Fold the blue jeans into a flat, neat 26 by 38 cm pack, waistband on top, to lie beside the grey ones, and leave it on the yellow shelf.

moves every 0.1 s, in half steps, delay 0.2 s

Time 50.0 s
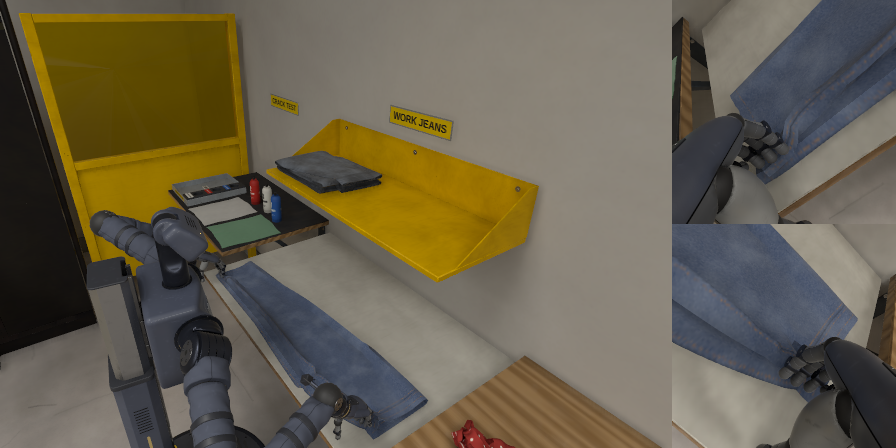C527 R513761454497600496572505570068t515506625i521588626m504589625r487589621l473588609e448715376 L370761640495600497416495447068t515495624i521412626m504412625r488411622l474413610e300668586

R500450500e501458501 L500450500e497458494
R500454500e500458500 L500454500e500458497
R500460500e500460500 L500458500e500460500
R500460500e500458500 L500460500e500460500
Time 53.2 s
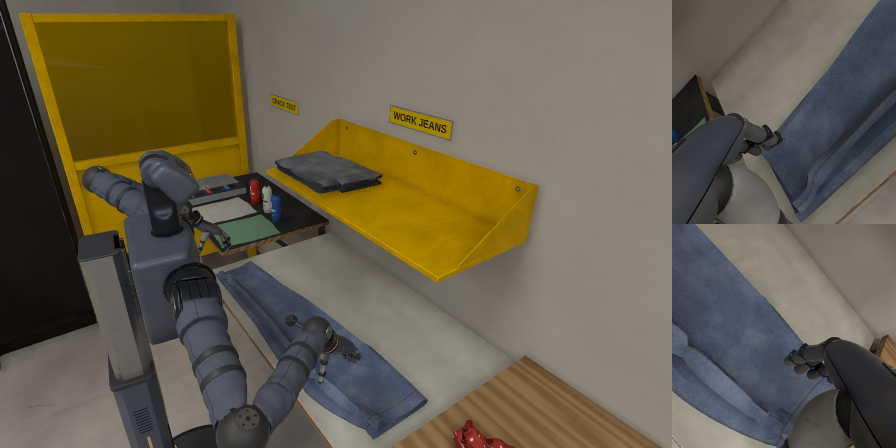C527 R501725473496600495559506580096t515488623i521605624m504606625r487607622l472604602e461671380 L378724632494600498408494461096t515512623i521399626m503394626r488393622l472398603e302631589

R452512581499478501500 L544508464500520503500
R454514580499478501500 L545510460499520501500
R454516580500478500500 L548510460500520500500e514522532
R453518577500478500500 L549510458500520500500
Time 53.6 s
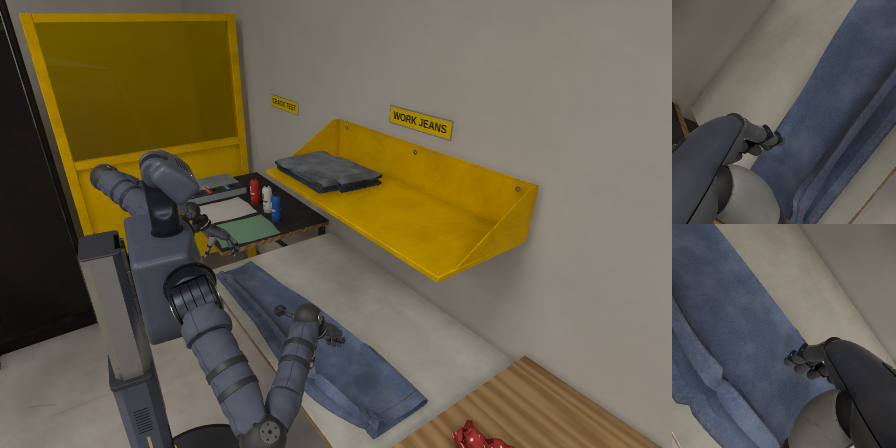C527 R490728493497600493544507589096t515488623i521605624m504606625r487607622l472604602e468697397 L389726623493600499403493476096t515512623i521399626m503394626r488393622l472398603e306632597

R453520577499478501500 L551512457499520501500
R455522578499478501500 L552512458499522501500
R455522578500478500500 L554514457500522500500
R455524575500478500500 L555516455500522500500
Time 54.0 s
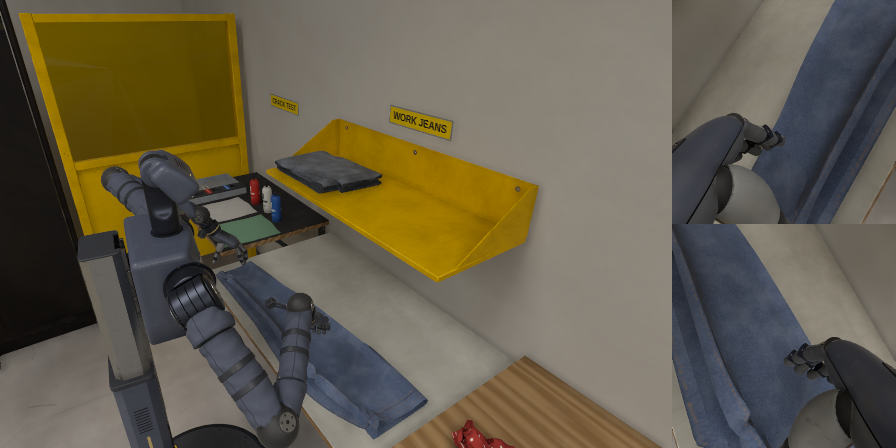C527 R482731507497600492531509595096t515488623i521605624m504606625r487607622l472604602e471706411 L398728615492600500401492489096t515512623i521399626m503394626r488393622l472398603e310636603

R455530573500480500500 L556518454500524500500
R457538570501484501500 L556522454500528500500
R460546567501486501500 L556528457500528500500
R461554562500486500500 L556534457500528500500
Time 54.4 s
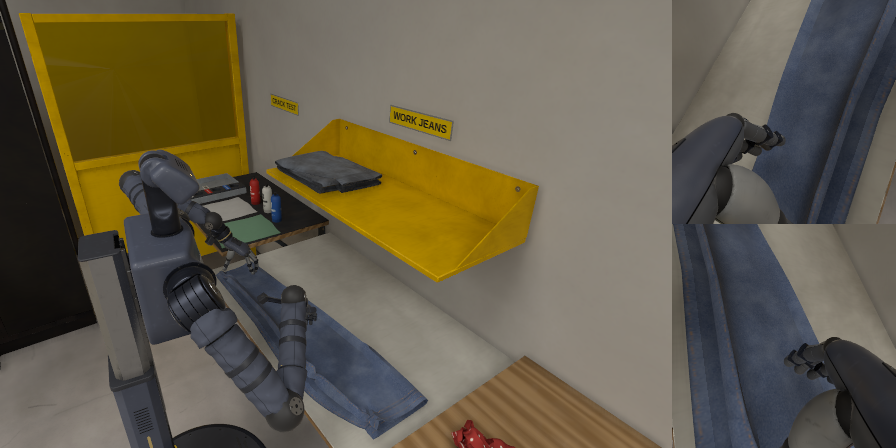C527 R472737524499600491515509598096t515488623i521605624m504606625r487607622l472604602e473715428 L410732605491600501401491507096t515512623i521399626m503393626r488393622l472398603e319643614

R464556557500486500500 L554536460500526500500
R471550546503488500500 L545532466500522500500
R477542536503492500500 L536524473500518500500
R483532525500494500500 L526518478499512499500
